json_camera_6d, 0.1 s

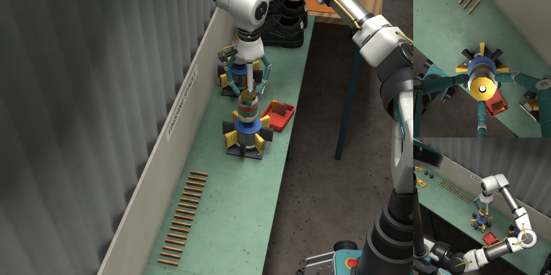R 119 -121 1494, 5 69 72, -1 -72 69, 51, tips 0 -32 199, 28 16 199, -28 16 199. Camera 1195, -4 -70 -71
{"arm": {"position": [0.119, -0.121, 1.494], "rotation": [-0.999, 0.037, 0.029, -0.006, -0.720, 0.694], "gripper": 0.051, "thumb": [0.000, -0.032, 0.199], "index": [0.028, 0.016, 0.199], "middle": [-0.028, 0.016, 0.199]}}

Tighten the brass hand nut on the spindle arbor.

{"arm": {"position": [0.119, -0.122, 1.494], "rotation": [-0.835, 0.421, -0.355, -0.549, -0.583, 0.599], "gripper": 0.051, "thumb": [0.000, -0.031, 0.199], "index": [0.028, 0.016, 0.199], "middle": [-0.028, 0.016, 0.199]}}
